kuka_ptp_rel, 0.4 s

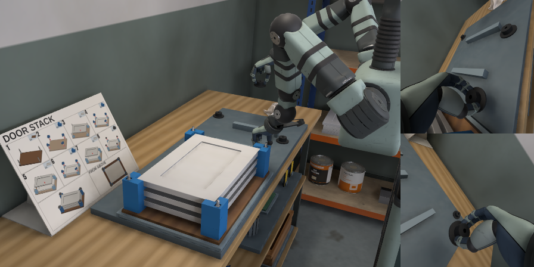R joints 159 35 -10 106 6 -12 -41, 520 -378 218, 1 0 -100, 99 11 1, 25, tips 12 20 104, 20 58 105, 5 58 105, -8 36 47. L joints 131 -9 40 129 24 31 1, 382 -17 82, 0 0 -100, -86 50 0, 25, tips 13 -20 104, 20 -58 105, 5 -58 105, -8 -35 48. Torso joints 704. Base. Camera 35 1260 716, 38 -83 -41, -90 -43 3

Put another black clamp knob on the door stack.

R: PTP_REL {A1 -0.81, A2 1.50, A3 -0.69, A4 -2.11, A5 -3.84, A6 -4.54, A7 -7.09}
R: GRIP(10.2)
L: PTP_REL {A1 6.79, A2 2.37, A3 2.67, A4 2.13, A5 1.86, A6 -5.55, A7 3.82}
L: GRIP(9.8)
L: SET_thumb({thumb_x 0.0, thumb_y -6.6, thumb_z -2.1})
L: SET_index({index_x -0.1, index_y 2.9, index_z -0.3})
L: SET_middle({middle_x 0.0, middle_y 2.2, middle_z -1.0})
